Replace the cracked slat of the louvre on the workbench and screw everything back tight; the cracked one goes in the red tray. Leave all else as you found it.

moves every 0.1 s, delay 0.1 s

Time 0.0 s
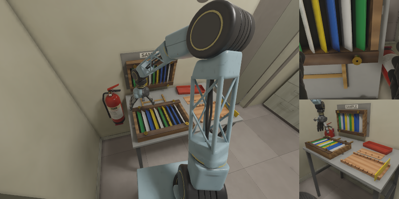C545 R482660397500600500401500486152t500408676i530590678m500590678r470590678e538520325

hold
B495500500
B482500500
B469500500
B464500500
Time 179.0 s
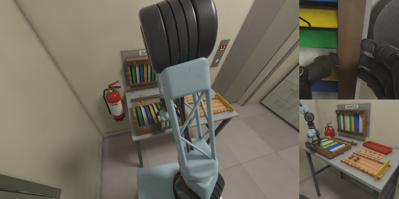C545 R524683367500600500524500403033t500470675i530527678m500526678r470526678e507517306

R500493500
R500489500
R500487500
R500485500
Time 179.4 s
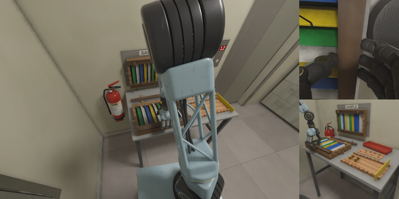C545 R524679367500600500524500403033t500470675i530527678m500526678r470526678e508515303

R496486503500496500500
R491489505500489500500
R485493509500480500500
R479497513500473500500
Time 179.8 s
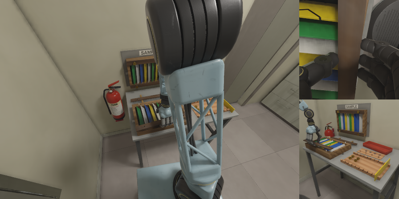C545 R521675369500600500538500407033t500470675i530527678m500526678r470526678e510513299

R474499515500468500500
R472500516500465500500
R472499516500464500500
R473499516500465500500
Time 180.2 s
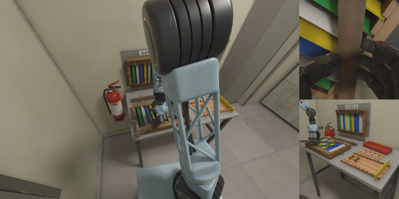C545 R510674375500600500576500434033t500470675i530527678m500526678r470526678e508515303

R473500516500465500500
R473500516500465501500
R473500516500465501500
R473499517500465501500
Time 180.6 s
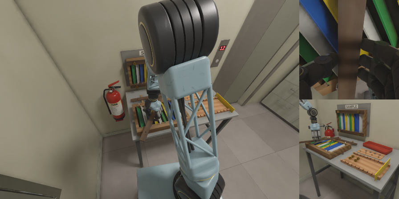C545 R498675383500600499599500484033t500470675i530527678m500526678r470526678e506517307

R474501515501467500500
R476504514501470500500
R482509510500477501500
R489514507500486501500
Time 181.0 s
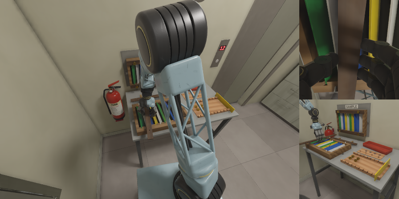C545 R490677388501600499598500522033t500470675i530527678m500526678r470526678e504520313

R496516503500494501500
R499515500
R500510500
R501507500
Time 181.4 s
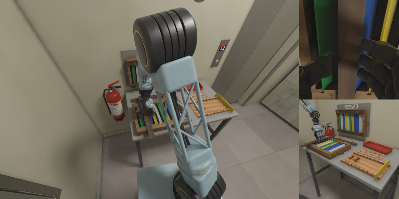C545 R489682388500600500597500525033t500470675i530527678m500526678r470526678e503523317

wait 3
Rt500513496i500493498m500493498r500492498
Rt500504499i500498500m500498500r500497500
Rt500499500i500501500m500501500r500501500
hold
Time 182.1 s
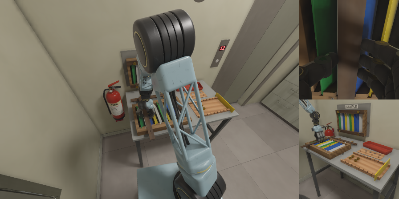C545 R489683388500600500597500525035t500469676i530527678m500527678r470527678e502523318

Ri500501500m500501500r500501500
R500499500t500499500i500501500m500501500r500501500
R500496500t500497500i500503500m500503500r500503500
R500493500t500493500i500507500m500507500r500509500
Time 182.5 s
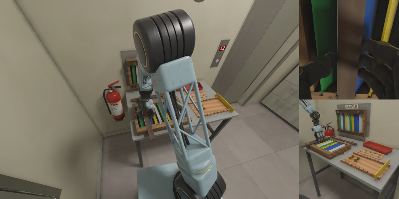C545 R489683388500600500597500525038t500468676i530529678m500528678r470528678e503523317

R500491499r500507500
R500492499t500496500
R500495500t500499500
hold
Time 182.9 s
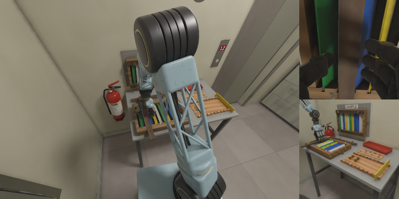C545 R489679388500600500597500525050t500462676i530535678m500535678r470535678e504522315

hold
hold
R500497500t500501500i500498500m500498500r500498500
R500494500t500505500i500495500m500494500r500494500
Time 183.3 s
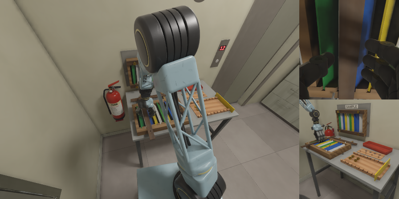C545 R489679388500600500597500525050t500462676i530535678m500535678r470535678e504521315

R501489500500499500500t500508500i500491500m500491500r500491500
R502485500500498500500t500511500i500489500m500489500r500489500
R504483501500492500500t500512500i500488500m500489500r500488500
R507483502500484500500t500512500i500488500m500489500r500488500
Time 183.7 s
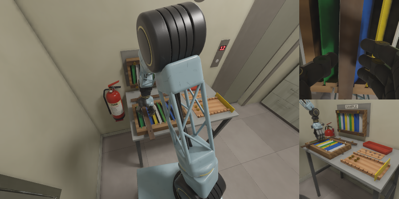C545 R489674389500600500596500529029t500472676i530524678m500524678r470524678e506519312

R512487504500473500500t500510500i500495500m500494500r500494500
R517491505500465500500t500505500i500495500m500495500r500495500
R520496507500459499500t500501500i500499500m500499500
R520498507500456499500t500503499i500496499m500496499r500496499
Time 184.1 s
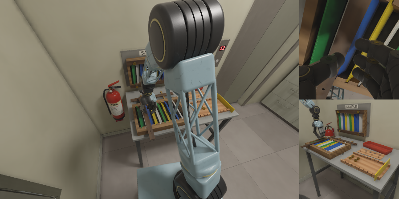C545 R495670390500600500574500568014t500480676i530517678m500517678r470517679e513517312

R520500507500455500500t500501500i500499500m500499500r500499500
R521500507500456500500t500503499i500498499m500498499r500498499
R521500507500456500500t500500501i500501500m500501500r500501500
R520500506500455500500t500501500i500501500
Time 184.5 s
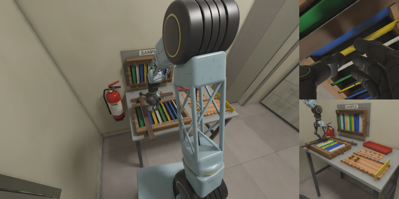C545 R503670393500600500521500598011t500482675i530516678m500515678r470515678e521517315

R520500506500455500500i500501500m500501500
R521500507500456500500
R520500507500456500500
R521500507500455500500
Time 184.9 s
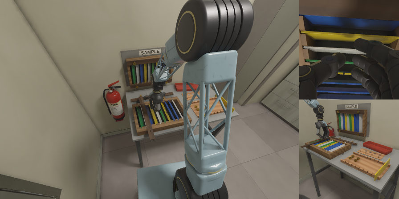C545 R512670396500600500460500592012t500482676i530516678m500516678r470516678e529517317

R521500507500455500500
R521500507500455500500
R520501507500456500500
R520503507500456500500
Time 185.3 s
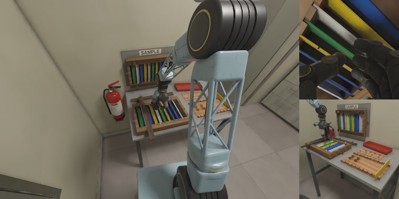C545 R520670398500600500414500551011t500482676i530516678m500516678r470516678e537517320

R520507506501457500500
R519512506501458500500
R516516505500464500500
R513517505500471500500
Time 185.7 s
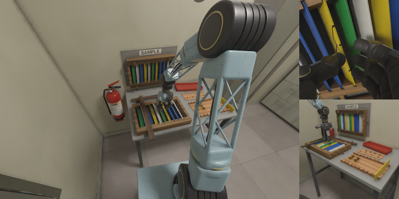C545 R527674401500600500400500497011t500482676i530516678m500516678r470516678e545520324

R508514503500480500500
R506510501500488500500
R503505501500494499500
hold
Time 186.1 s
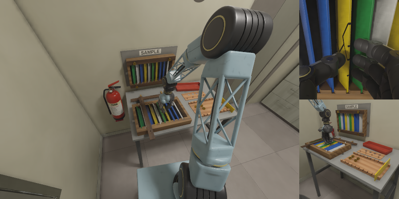C545 R530679402500600500403500476011t500482676i530516678m500516678r470516678e549522328

hold
hold
hold
R500504500
R500507500
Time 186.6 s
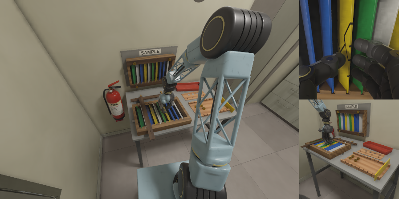C545 R530679402500600500403500476011t500482676i530516678m500516678r470516678e548522329

R500512500
R500514500501500501500
R500515500
R501512500
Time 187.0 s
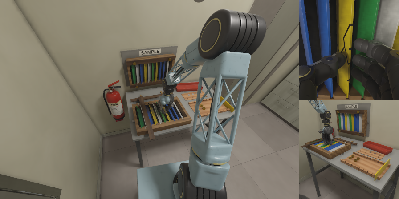C545 R530684402500600500403500476011t500482676i530516678m500516678r470516678e549525332

R500508500
R500504500
R500502499
Ri500500501
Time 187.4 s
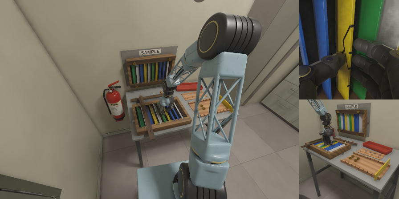C545 R530687402499600500403499476011t500482676i530516677m500516677r470516678e549526333

Rm500500501
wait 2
R500502500
Ri500501500
hold
R500502500500500499500t500500501m500501500
hold
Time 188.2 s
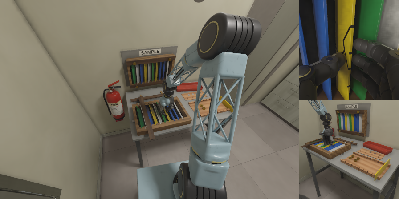C545 R530687402499600500403499476011t500482676i530516678m500516678r470516678e549526334

Ri500501501
hold
Ri500497500m500496500r500497500
Ri500495500m500495500r500495500
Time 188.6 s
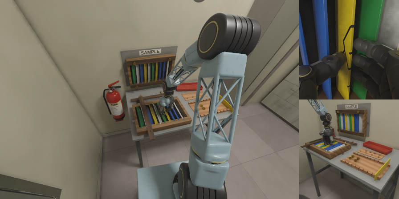C545 R530687402499600500403499476010t500482676i530515678m500515678r470515678e549526334

Ri500494500m500495500
Ri500495500m500495500r500495500
Rt500502500i500499500m500499500r500499500
Rt500512496i500495498m500495498r500495498
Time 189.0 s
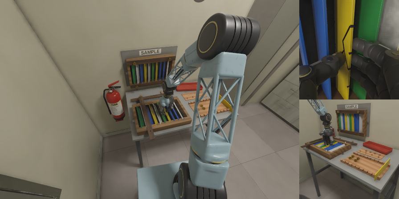C545 R530687402500600500403500476007t500481677i530511679m500511679r470512679e549526334

Rt500521490i500491495m500491495r500491495
Rt500527486i500486494m500486494r500487494
Ri500487494m500487494r500487494
hold
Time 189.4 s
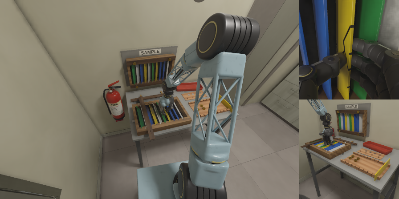C545 R530687402500600500403500476002t500485675i530510677m500510677r470510677e548526334

R499501499
hold
Rm500487495
hold
R498500499500500499500
R497499499501500496500
R495498499502500493500
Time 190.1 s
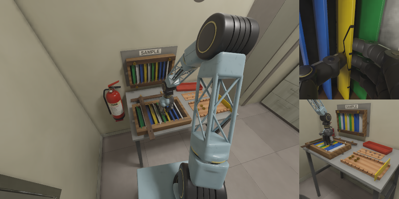C545 R530687402503600501403503476002t500484675i530510677m500510677r470510677e546525333

R493496498502500491500
R493496498503500489500
R493496498503500488500
R493496498503500488500
